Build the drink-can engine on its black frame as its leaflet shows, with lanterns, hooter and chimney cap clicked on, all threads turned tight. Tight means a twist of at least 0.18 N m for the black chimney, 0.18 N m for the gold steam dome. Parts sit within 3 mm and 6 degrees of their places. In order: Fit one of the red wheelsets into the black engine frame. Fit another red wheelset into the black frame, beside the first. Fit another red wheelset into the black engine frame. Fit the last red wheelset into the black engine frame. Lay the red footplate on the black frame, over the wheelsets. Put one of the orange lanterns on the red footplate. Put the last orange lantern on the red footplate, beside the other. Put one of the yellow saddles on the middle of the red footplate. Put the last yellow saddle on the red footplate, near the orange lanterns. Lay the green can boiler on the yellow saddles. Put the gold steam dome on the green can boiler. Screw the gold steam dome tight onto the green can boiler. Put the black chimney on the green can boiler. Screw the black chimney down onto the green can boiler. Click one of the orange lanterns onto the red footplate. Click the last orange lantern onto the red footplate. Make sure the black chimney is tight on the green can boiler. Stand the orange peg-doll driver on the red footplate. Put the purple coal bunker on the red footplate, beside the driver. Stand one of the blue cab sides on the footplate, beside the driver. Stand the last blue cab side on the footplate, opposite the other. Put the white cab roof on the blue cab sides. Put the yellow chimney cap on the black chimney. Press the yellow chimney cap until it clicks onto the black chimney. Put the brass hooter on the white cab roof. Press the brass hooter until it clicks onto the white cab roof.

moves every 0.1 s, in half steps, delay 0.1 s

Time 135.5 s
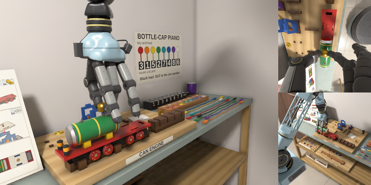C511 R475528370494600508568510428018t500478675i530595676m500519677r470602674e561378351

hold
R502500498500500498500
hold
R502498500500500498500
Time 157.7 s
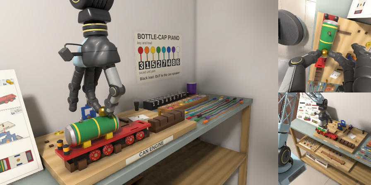C511 R475530370501600501427500569019t500478675i530594677m500520677r470594676e533375319

R500502500502602502500
R500502500502602500500
R500502500502602500500
R500502502502602500500e466516453
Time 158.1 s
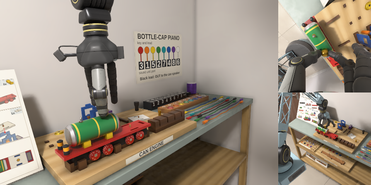C511 R475530370500600501495499600019t500478675i530594677m500520677r470594676e527377311

R500502502502602500500
R500502502502602500500
R500502500502600500500
R500502500502582500500
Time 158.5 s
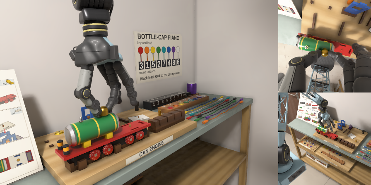C511 R475530370500600501566500575019t500478675i530594677m500520677r470594676e520380302

R502502500500544500500
hold
hold
Rt500522491m500466483
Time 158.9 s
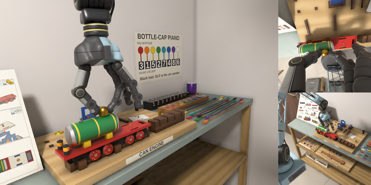C511 R475530370499600500585500553019t500478675i530594677m500520677r470594676e517382298

R500500502502500498500t500509497m500485495
Rt500499500m500499500
Rm500501500
hold
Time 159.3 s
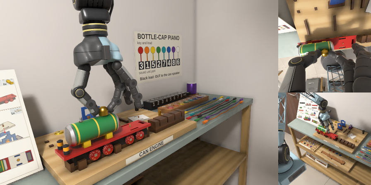C511 R475530370500600501585499553022t500477675i530594677m500522678r470594676e517382297

Rt500499500
Rt500498500i500504498m500502500r500504498
Rt500493500i500510495m500507500r500510495
Rt500491500i500517491m500508500r500515492
Rt500493500i500516490m500505500r500520488
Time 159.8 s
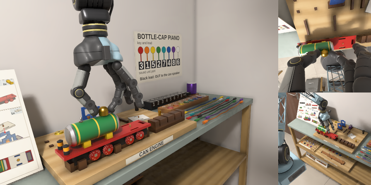C511 R475530370500600501585499553028t500474675i530598675m500525678r470598674e517382297

Rt500497501i500516489
Ri500514490r500511493
R500498500i500510492r500508494
R500496500r500506495
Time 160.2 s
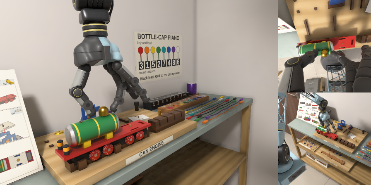C511 R475530370500600501585499553039t500467676i530619662m500530678r470618662e517382297

R500494500i500503498
R500492500500490500500
R500488500500476500500r500501499
R502484500498448500500
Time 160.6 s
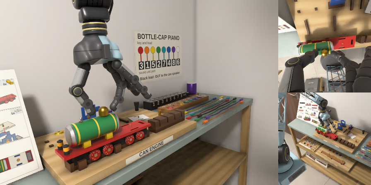C511 R475529370500600501583499555039t500468676i530624657m500530678r470624658e517381297

R502484500498418500500
R500488500500402500500e531478532
R500494500500398500500e527484534
R500500498498398500500
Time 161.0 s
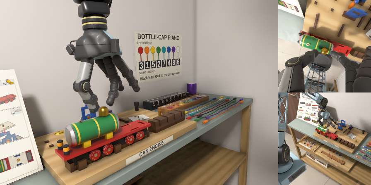C511 R475526370500600501543499590039t500468676i530625657m500530678r470624657e523377302

R500500502498398500500
R502500502500398500500
R500500498500398500500
R500500498498398500500
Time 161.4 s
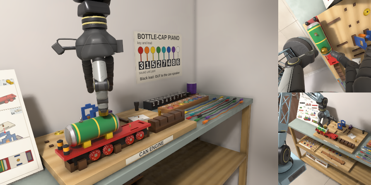C511 R475526370500600501468499595039t500468676i530625657m500530678r470624657e529374311

R500498502498398500500
R502498502500400500500
R500500500500400500500
R500500498498398500500
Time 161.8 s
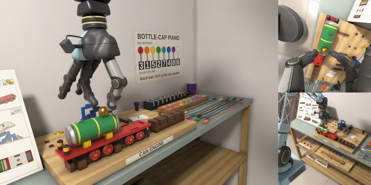C511 R475526370500600501411499546039t500468676i530625657m500530678r470624657e536373319

R500500500498398500500e525500536
R502500502500398500500
R502500500500398500500
R500500500500400500500
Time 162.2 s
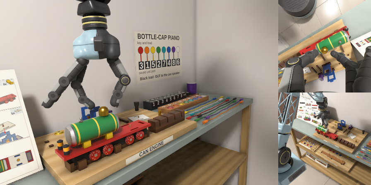C511 R475526370500600501404500471039t500468676i530625657m500530678r470624657e542373327

R500500502500400500500
R500500500500398498500
R500500500498398498500
R500500500498400500500
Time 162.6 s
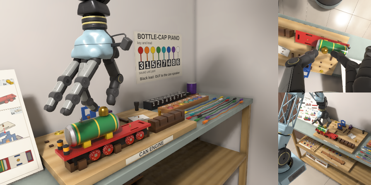C511 R475526370500600501451501413039t500468676i530625657m500530678r470624657e548374336

R500504500500400500500
R500508500500398500500
R500512500498398500500
R502512502498398500500e524522542
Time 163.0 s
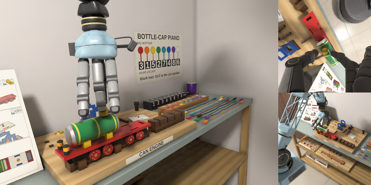C511 R475527370501600501526501403039t500468676i530625657m500530678r470624657e553377345

R500512500500400500500
R498512498500402502500
R500510500498422500500
R502504502500460500500
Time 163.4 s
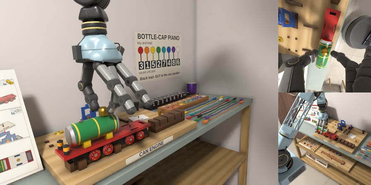C511 R474530370500600501585500447039t500468676i530625657m500530678r470624657e558382354

hold
hold
hold
Rt500504500m500497500
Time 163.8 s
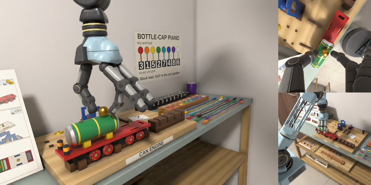C511 R475530370500600501593500464039t500468676i530625657m500530678r470624657e559384357

R500500500t500507500m500494500
Rt500510500m500491500
Rt500501500m500497500
Rt500507498i500498502m500490497r500498502
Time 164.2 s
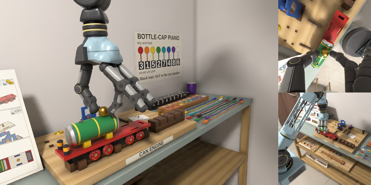C511 R475530370500600501593500463028t500473676i530625657m500524678r470624657e559384357

Rt500515494i500494505m500477491r500494505
Rt500525489i500493506m500464482r500493506
Rt500526488i500492506m500462480r500492506
R500500500500504500500t500526489i500492506m500462480r500492506
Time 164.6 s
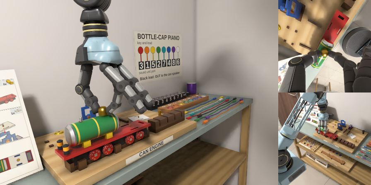C511 R475530370500600501593500463020t500477675i530620661m500520677r470620661e560384357

R500500500500512500500t500526489i500492506r500492506
R500500500500534500500i500492505r500492505
R500500500500568500500i500492505m500461480r500492505
R500500500500590500500i500492505r500492505
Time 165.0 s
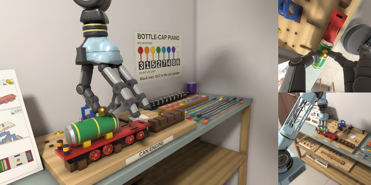C511 R475530370500600501588501452019t500478675i530610668m500520677r470610668e559383355

R500500500500598500500i500492505r500492505
R500500500500598500500i500493504r500492504
R500502500500600500500
R500500500500602500500r500496502
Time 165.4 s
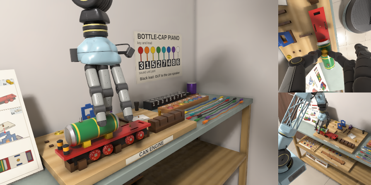C511 R475530370500600501536501407019t500478675i530601674m500520677r470600674e553379347

R500500500500602500500t500525489r500497501
R500502500500602500500
R500502500500602500500
R500502500500602500500
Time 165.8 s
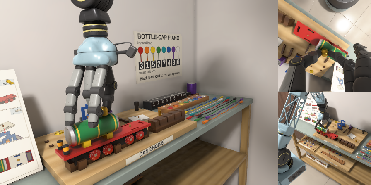C511 R475530370500600501461501408019t500478675i530599675m500520677r470595676e547377339

R500502500500602500500e466494455
R500502500500602500500
R500502500500602500500
R500502500500602500500
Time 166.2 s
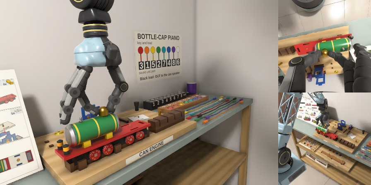C511 R475530370500600501408500461019t500478675i530599675m500520677r470595676e540375330

R500502500500602500500
R500502500502602500500
R500502500502602500500
R500502500500602500500
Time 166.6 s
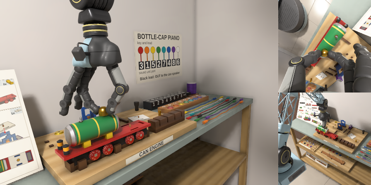C511 R475530370500600501407500536019t500478675i530599675m500520677r470595676e534375321

R500502500500602502500
R500502502502602500500
R500502500502602500500e464512453
R500502500502602500500
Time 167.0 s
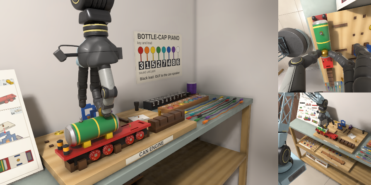C511 R475530370500600500458500591019t500478675i530599675m500520677r470595676e528376313

R500502500502602500500
R500502502502604500500
R500502502502602500500
R500502500502600500500
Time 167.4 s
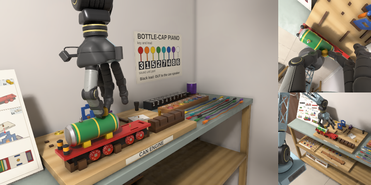C511 R475530370500600501533499594019t500478675i530599675m500520677r470595676e521379304

R502502500500596500500
R502502500500566500500
hold
hold
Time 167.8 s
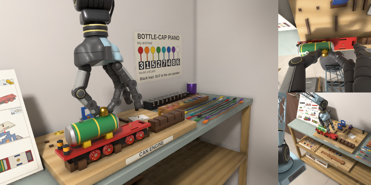C511 R475530370500600500584500554019t500478675i530599675m500520677r470595676e516382297

hold
Rt500515494m500475489
Rt500503499m500495499
Rt500499500m500500501
Rm500501500
Rt500499500
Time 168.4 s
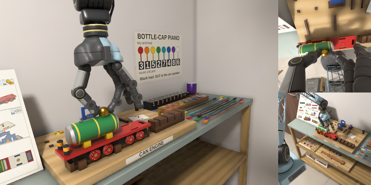C511 R475530370500600501585500553022t500476675i530599675m500522678r470595676e516382296

Rm500500499
Rt500496500m500503500
Rt500492500i500512493m500508500r500513493
R500500500t500491500i500516490r500520489
Rt500491501i500515490r500520488
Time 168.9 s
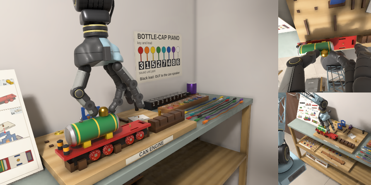C511 R475530370500600501584500554032t500471675i530605672m500527678r470602673e516383296

Rt500493501i500513490r500516489
Rt500498501i500511491r500511492
Ri500508493r500507494
R500500500i500505496m500500501
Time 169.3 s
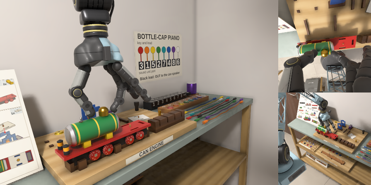C511 R475530370500600501584500554042t500465676i530621660m500530678r470622659e516383296

R500498500t500501500r500502498
R500496500t500501500
R500494500500496500500t500502500
R500490500500486500500
